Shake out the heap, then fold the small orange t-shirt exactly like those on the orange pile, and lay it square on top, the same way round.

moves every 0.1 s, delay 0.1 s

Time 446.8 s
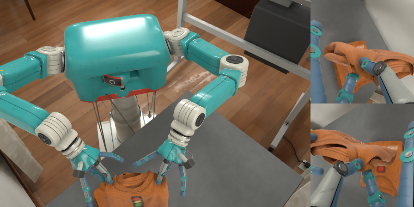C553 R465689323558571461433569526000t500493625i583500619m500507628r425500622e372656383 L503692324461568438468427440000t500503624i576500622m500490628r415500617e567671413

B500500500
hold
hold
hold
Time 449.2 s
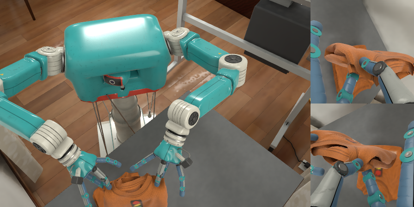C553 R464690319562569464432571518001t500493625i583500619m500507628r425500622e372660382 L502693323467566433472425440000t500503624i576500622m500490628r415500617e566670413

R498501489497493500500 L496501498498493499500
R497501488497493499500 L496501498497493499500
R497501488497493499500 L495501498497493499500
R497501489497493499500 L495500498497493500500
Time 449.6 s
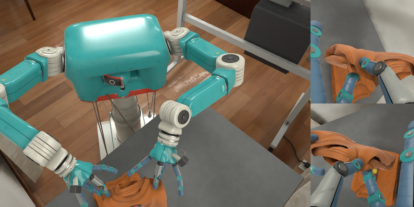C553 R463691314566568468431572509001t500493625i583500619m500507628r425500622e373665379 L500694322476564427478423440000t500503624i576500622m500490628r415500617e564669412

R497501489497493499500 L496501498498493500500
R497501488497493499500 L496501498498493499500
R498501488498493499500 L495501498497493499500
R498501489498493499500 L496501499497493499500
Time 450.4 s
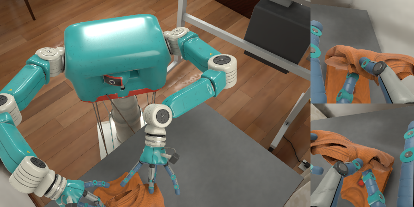C553 R461693304573564477433573489001t500493625i583500619m500507628r425500622e380674374 L497696319492559420488419442000t500503624i576500622m500490628r415500617e557667409

R499500496499497500500
L499498501
L499498502
hold
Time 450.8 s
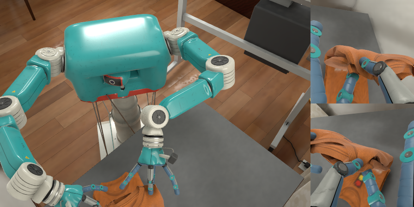C553 R461694302574564479433573486001t500493625i583500619m500507628r425500622e383675373 L497696318495558419490419443000t500503624i576500622m500490628r415500617e555668408

hold
hold
hold
hold
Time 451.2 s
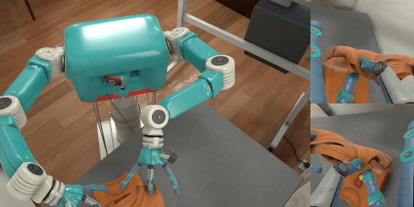C553 R461694302574564479433573486001t500493625i583500619m500507628r425500622e383675373 L497696318495558419490419443000t500503624i576500622m500490628r415500617e555668408

hold
hold
R500499501 L500499501
R500504501 L500504501
R500511502 L500510501
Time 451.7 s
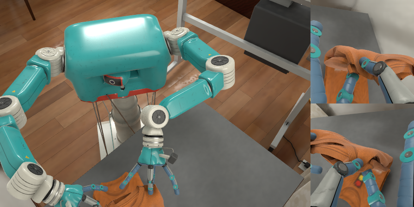C553 R461694302574564479433573486001t500493625i583500619m500507628r425500622e383675373 L497697318495558419490419443000t500503624i576500622m500490628r415500617e555668408

R499514502 L500512501
R498513503 L499511501
R498511504 L498510504e500502499
R497510507 L497509507
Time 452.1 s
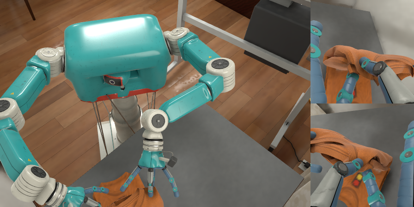C553 R460700303574564479433573486001t500493625i583500619m500507628r425500622e381678373 L496702319495558419490419443000t500503624i576500622m500490628r415500617e555670407

R495510511499500499500 L496507511499499499500
R493509515 L494508515
R491508518 L492507516
R491508519499500500500 L492508516499500500500
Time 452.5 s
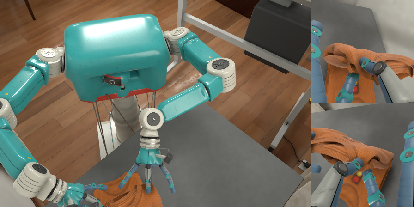C553 R458705307574563479434573486001t500493625i583500619m500507628r425500622e373680374 L494706324496557418490418443000t500503624i576500622m500490628r415500617e556671408

R491509518 L492509516499500499500
R492510516499500499500 L493509515499500499500
R492510515 L493509514
R492510516499499499500 L493510515499500499500
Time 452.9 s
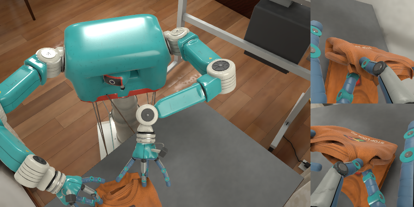C553 R455710314575562477434574485001t500493625i583500619m500507628r425500622e364681377 L491711330496556417490417444000t500503624i576500622m500490628r415500617e556672407

R493510516e484499508 L493510514
R493511515499500500500 L493510514499500500500e499502499
R494511514499500500500 L494510513499500500500
R494511513499500499500 L494509512499500499500
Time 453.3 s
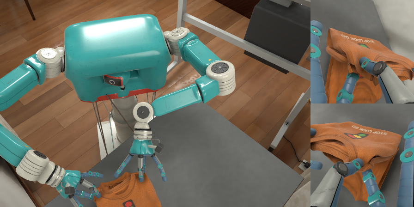C553 R452715321575562477434574483001t500493625i583500619m500507628r425500622e357681380 L488716336497555416489417446000t500503624i576500622m500490628r415500617e556673407

R493512512 L494511510499500499500
R494512511 L495511510
R495511510499500500500 L496510509
R496511510 L496510509499500500500
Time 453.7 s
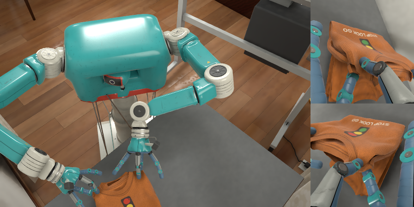C553 R449721325576561476435574483001t500493625i583500619m500507628r425500622e352682383 L486721340497554416488416447000t500503624i576500622m500490628r415500617e555676406

R496510509 L497510508
R497508507499500499500 L497509507
R498504505 L498504504
hold
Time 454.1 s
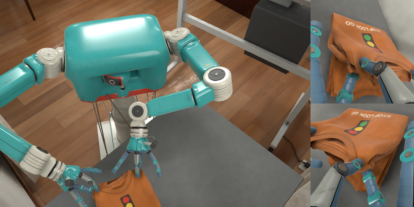C553 R448725329576560475436574482001t500493625i583500619m500507628r425500622e349684385 L485725343497553415488416447000t500503624i576500622m500490628r415500617e554679405

hold
hold
hold
hold
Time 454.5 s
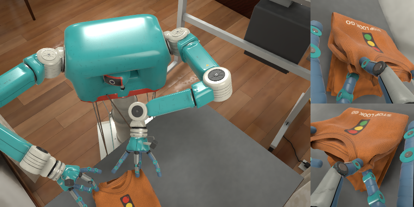C553 R448726329576560475436574482001t500493625i583500619m500507628r425500622e349684385 L485726343497553415488416447000t500503624i576500622m500490628r415500617e554679405

R500499501e503495499
Re504487500
Re505481501
R500498501e507479501
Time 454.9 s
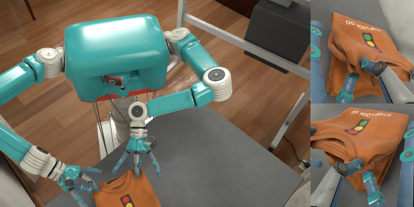C553 R448726329576560475436574482001t500493625i583500619m500507628r425500622e349681385 L485725343497553415488416447000t500503624i576500622m500490628r415500617e554679405

Re507481501
Re507483501
Re508483501
Re508484501
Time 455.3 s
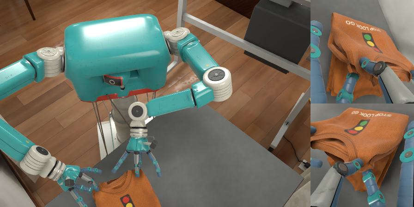C553 R448726329576560475436574482001t500493625i583500619m500507628r425500622e352673385 L485725343497553415488416447000t500503624i576500622m500490628r415500617e554679405

Re508485501
hold
hold
hold
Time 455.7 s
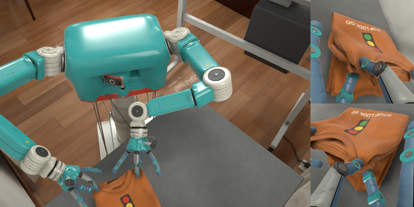C553 R448726329576560475436574481001t500493625i583500619m500507628r425500622e355667386 L485726343497553415488416447000t500503624i576500622m500490628r415500617e554679405

hold
R499502503 L499502502
R497505505 L498505504
R496508506 L497508505
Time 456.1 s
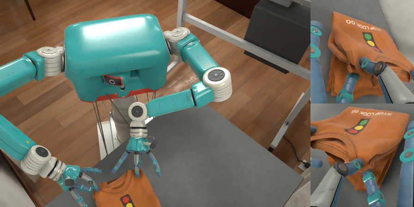C553 R447727329576560475435574481001t500493625i583500619m500507628r425500622e355667386 L484727343497553415488416447000t500503624i576500622m500490628r415500617e554679404

R496508506 L496508506
R497509506 L496509506
R497510506 L497509506e496503498
R496510506 L498510505
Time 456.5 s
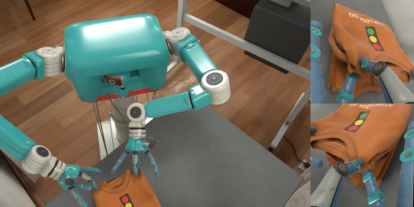C553 R446731331576560475436574481001t500493625i583500619m500507628r425500622e353669386 L483731345497553415488416447000t500503624i576500622m500490628r415500617e553682404

R496510507 L497510505
R497511507 L497510506
R497510506 L497510506
R497510506 L497510505
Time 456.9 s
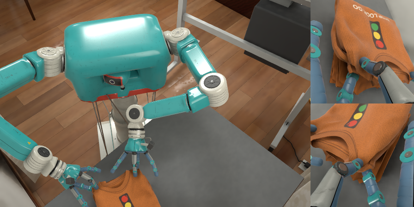C553 R445736334576560475436574481001t500493625i583500619m500507628r425500622e352671386 L482736347497553415488416447000t500503624i576500622m500490628r415500617e552684403

R497509505 L498509505
R498508505 L499508504
R498507505 L498507504
R499503503
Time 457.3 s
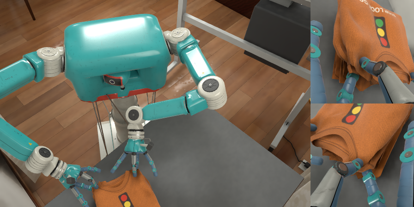C553 R444741336576560475436574481001t500493625i583500619m500507628r425500622e351674386 L481740349497553415488416447000t500503624i576500622m500490628r415500617e551688402

hold
R500499501 L500499501
hold
hold
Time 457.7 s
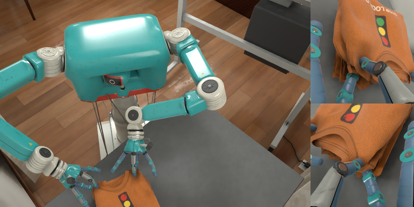C553 R443742336576560475436574481001t500493625i583500619m500507628r425500622e350674386 L481741349497553415488416448000t500503624i576500622m500490628r415500617e550688402

hold
R500498501t500520487i502500498r499500500 L500498501t500481487m500532478
R500497501t500512491i504500497m500479486r494500497 L500497501t500490492i505500497m500522485r498500498
Rt500496497i506500496m500500494r486500492 L500496501t500507497i512500494m500502493r493500494
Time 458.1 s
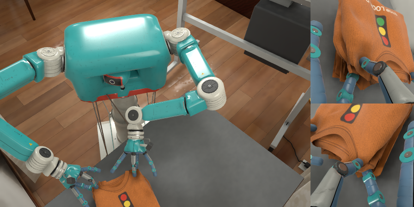C553 R443742336576560475436574481001t500492625i582500619m500506628r424500622e350675386 L481741349497553415488416447000t500503624i576500622m500490628r415500617e550688402

R500497501t500485498i512500491m500518497r484500490 L500496500t500518499i516500491m500488496r492500494
R500496501t500483500m500518496r486500491 L500496500t500521500i513500491m500485497r490500492
Rt500487500i506500495m500517497r490500493 Lt500517500m500484499r494500495
R500497501t500495500i504500497m500508499 L500497501t500506500m500492500
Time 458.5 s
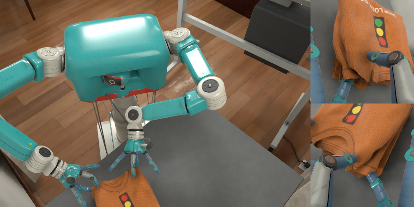C553 R444741336576560475436574481029t500478623i591500613m500519623r407500611e350674386 L481740349497553415488416447027t500521623i591500613m500481623r406500610e550688402

R499497501t500499500m500503500 L500497501m500497500
R499497501t500501500m500500501 L500496501m500500501
R500497501i503500497
R500497501t500501500i503500497 L500497501
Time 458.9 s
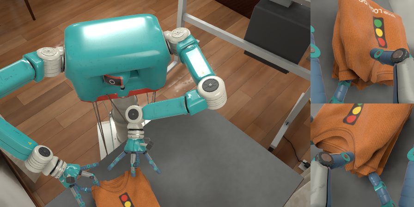C553 R443740336576560475436574481036t500475623i593500611m500524623r404500608e350674387 L481739349497553415488416447035t500524623i590500614m500476623r404500608e551688402

R500497501i503500497 L500497501
Ri502500498
hold
hold
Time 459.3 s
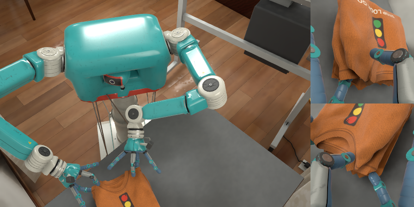C553 R443740336576560475436574481035t500476623i592500612m500524623r404500608e350673387 L481739349497553415488416447035t500524623i590500614m500476623r404500608e551687402

R498498502i502500498 L499499503
R496499503i502500498 L498499506
R495499504 L498499508
R495499504 L499499508e499496500
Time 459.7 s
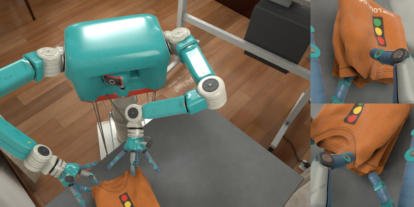C553 R442740337576560475436574481035t500476623i590500613m500524623r404500608e349673387 L481739351497553415488416448035t500524623i590500614m500476623r404500608e550687402

R494499505 L498499508e496497499
R494499505i504500497e496497504 L498498509
R494499505 L498499509500500499500
R495495505 L498497509
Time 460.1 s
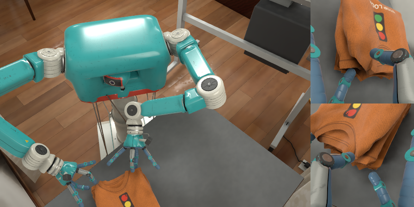C553 R440740338576560475436574481035t500476623i591500613m500524623r404500608e347673389 L480739354497553415488416448035t500524623i590500614m500476623r404500608e550686402

R493501506i503500497 L498501510
R494499505i503500497 L498499508
R494498505i503500497 L499499508
R494498505 L498498508
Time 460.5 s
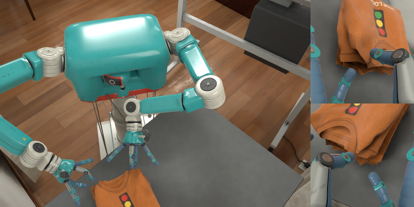C553 R437740341576560475436574481035t500476623i593500611m500524623r404500608e345672391 L479739357497553415488416448035t500524623i590500614m500476623r404500608e549686402

R495499504 L498498508
R496499504 L499499507
L499499504
hold
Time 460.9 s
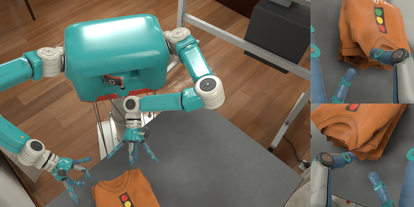C553 R435740342576560475436574482035t500476623i593500611m500524623r404500608e343672392 L479739360497553415488416448035t500524623i590500614m500476623r404500608e548686402

hold
hold
hold
R500490501t500495500m500505500 L500490502t500504500m500496500
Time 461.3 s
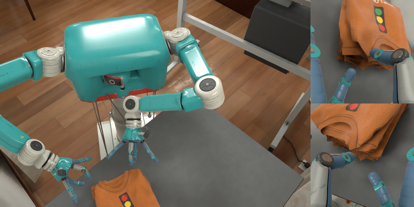C553 R435740342576560475436574481035t500476623i593500611m500524623r404500608e343672393 L479739360497553415488416448035t500524623i590500614m500476623r404500608e548686401

R500482501t500487500m500513500 L501482503t500512500m500487500
R501477501t500485500m500515500 L501477504t500515500m500485500
R501476501 L501476503
R501474500 L501475503t500505500
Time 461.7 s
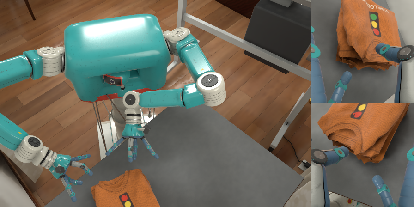C553 R436733342576560475436574481060t500463623i593500611m500536623r404500608e343669394 L479732361497553415488416448059t500537623i590500614m500464624r404500608e549683402

R502473500 L502474503
R502473500 L503473503
R503472499 L503473503499500500500e504483506
R503471498499500499500 L503472502498500499500e504480507
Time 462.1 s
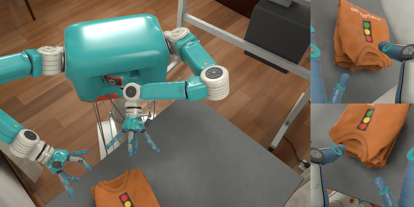C553 R436722342576560475435574481066t500460623i593500611m500539623r404500608e343663397 L480721362497553415488416448066t500540623i590500614m500460624r404500608e551677404

R504471497 L504471501497500498500
R505471497498500499500 L506471501497500498500
R507471496e506488502 L507472500497500499500
R508471495e508487501 L508472498497500499500
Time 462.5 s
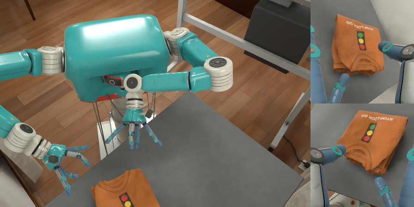C553 R438710340577559474436574480066t500460623i593500611m500539623r404500608e344659399 L482709362499550413486414451066t500540623i590500614m500460624r404500608e553669407

R508473494498500499500e508490500 L509473497497500499500
R507475493 L509474496497500499500
R508475493 L509475496497500498500
R509476493499500500500 L510476496497500498500
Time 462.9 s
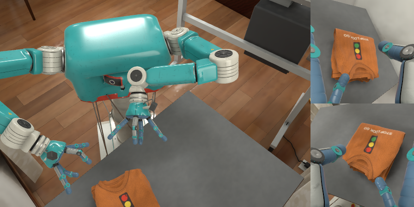C553 R442699337577557473437575479066t500460623i593500611m500539623r404500608e347654400 L486698360499546411484412455066t500540623i590500614m500460624r404500608e557663411

R508477493498500499500 L510478496498500499500
R508479493 L509480496498500499500
R507482494 L508482497498500499500
R505489497 L505489498
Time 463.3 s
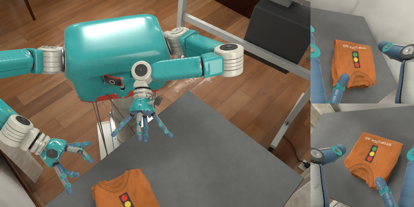C553 R446689333578556472438575477066t500460623i593500611m500539623r404500608e351651398 L490690358500543410482411458066t500540623i590500614m500460624r404500608e561660415

L502495500499500500500
R499498501
hold
Li507500494
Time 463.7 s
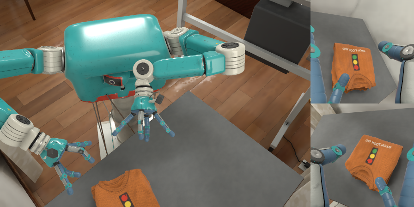C553 R446688333578556472438575477066t500460623i593500611m500539623r404500608e352651398 L491688357500542409482411459066t500540623i590500614m500460624r404500608e562659416

Lt500505502i504500497m500495501r503500503
Lt500516503i496500503m500484502r510500508
Lt500523502i485500510m500474501r518500512
Lt500524499i481500511m500473499r520500512
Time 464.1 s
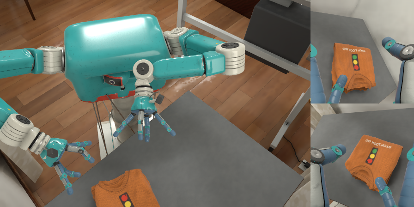C553 R446688333578556472438575477066t500460623i593500611m500539623r404500608e352651398 L491688357500542409482411459087t500551626i590500614m500450625r409500613e562659416

Lt500516497i485500507m500482497
Lt500510497
Li497500501
hold
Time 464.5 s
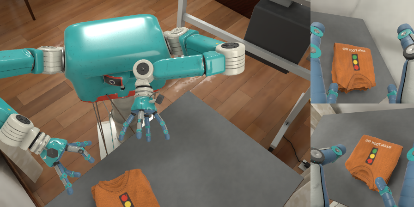C553 R446688333578556472438575477066t500460623i593500611m500539623r404500608e352651398 L491688357500542409482411459126t500571623i573500623m500428623r426500623e562659416

L500499501m500499500r501500500
L504500501503500500500e503498503
L508502500507501499500e507497506
L510503500508501499500
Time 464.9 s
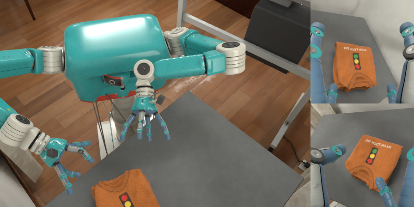C553 R446688333578556472438575477066t500460623i593500611m500539623r404500608e352651398 L492688357500545411482412456126t500573623i573500623m500427623r427500623e563659416

L510503500509501500500
L510504500510501500500
L511505499510501499500
L511507498510501499500
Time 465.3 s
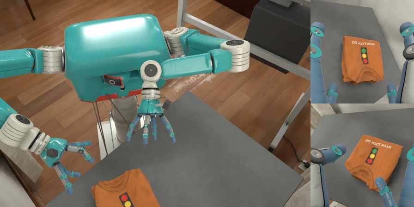C553 R446688333578556472438575477066t500460623i593500611m500539623r404500608e352651398 L497691357499557418480419444126t500573623i573500623m500427623r427500623e567659419

L511507498510502500500
L511508498511502500500
L511510497511501499500
L510511496511501499500
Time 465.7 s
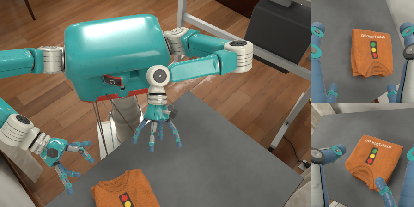C553 R446688333578556472438575477066t500460623i593500611m500539623r404500608e352651398 L502695356498570428478430432126t500573623i573500623m500427623r427500623e570661420

L511512496512501499500
L511512495512502499500
L510513494512502499500
L509514493512501499500
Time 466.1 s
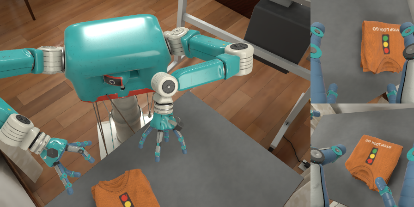C553 R446688333578556472438575477066t500460623i593500611m500539623r404500608e352650398 L506702354497581442475443422126t500573623i573500623m500427623r427500623e571663419

L509515493512501499500
L509515492512502499500
L509515492512502499500
L509517490512501499500
